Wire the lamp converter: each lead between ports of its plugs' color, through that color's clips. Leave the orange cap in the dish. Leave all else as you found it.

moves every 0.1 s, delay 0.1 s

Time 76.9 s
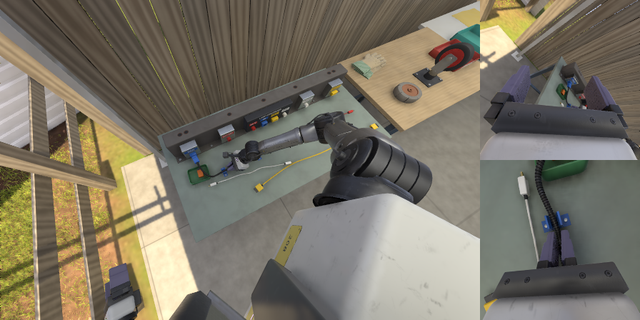C569 R486707319439576480468500595009e585630333 L408641216448524582550430551094e503658151 E443569

hold
hold
R501500498
R502500496500500500525
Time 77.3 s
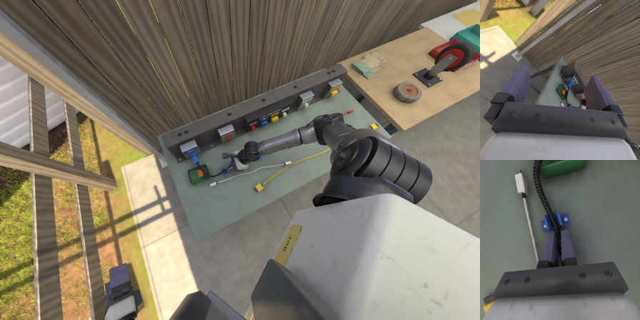C569 R486707319439577480469500595009e585631332 L408641216448524582550430551094e503658151 E443569

hold
hold
hold
hold
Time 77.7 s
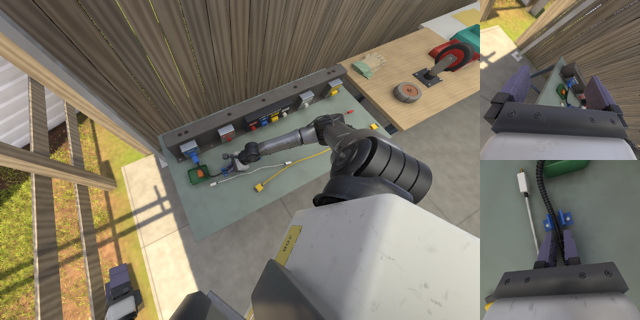C569 R487707318439576480469500595029e586631332 L408641216448524582550430551094e503658151 E443569

hold
hold
hold
R501493500
R502484500
